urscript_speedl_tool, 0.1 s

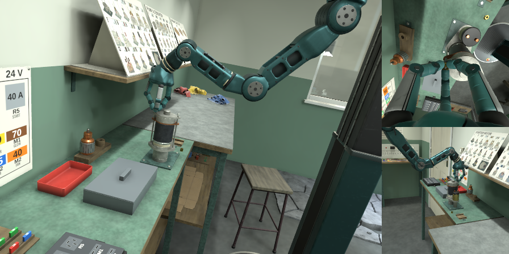R -90 248 932, -6 100 1, 93 6 -36, 7, tips 0 -11 151, 10 6 152, -11 6 151. Base. Camera 462, 6 31 95, 98 -18 0

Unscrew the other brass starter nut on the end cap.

speedl(in_tool([-0.003, 0.000, 0.000, 0.00, 0.00, 0.00]), a=5)
rq_move(232)
set_thumb([0.000, 0.000, 0.000])
set_index([0.000, 0.000, 0.000])
set_middle([0.000, 0.000, 0.000])
set_base([0.000, 0.000, 0.00])
